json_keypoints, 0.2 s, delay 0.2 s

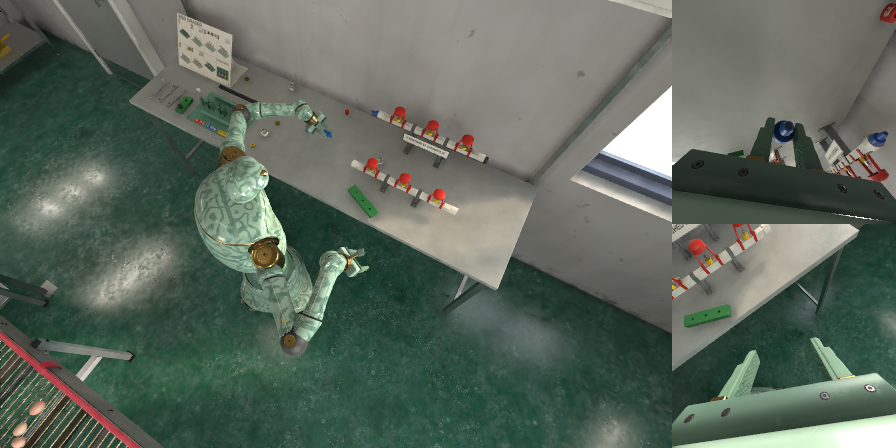R 390 -350 1106, 60 10 -79, 17 -99 0, 72. L 561 399 976, 52 -29 -81, 86 22 47, 26. Base. Camera 146 -747 2437, 15 40 -91, 92 -40 -2
{"right": {"points": [317.2, -362.0, 1200.8, 381.8, -304.6, 1105.7, 397.4, -394.9, 1106.0]}, "left": {"points": [499.5, 433.5, 1072.9, 581.1, 404.0, 986.8, 541.6, 394.0, 965.2]}, "base": [0.0, 0.0, 0.000]}

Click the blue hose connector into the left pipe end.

{"right": {"points": [317.1, -361.8, 1200.9, 381.7, -304.4, 1105.9, 397.3, -394.7, 1106.1]}, "left": {"points": [525.4, 361.6, 1046.5, 595.1, 308.3, 962.5, 563.4, 288.6, 957.2]}, "base": [-0.1, 0.0, 0.000]}
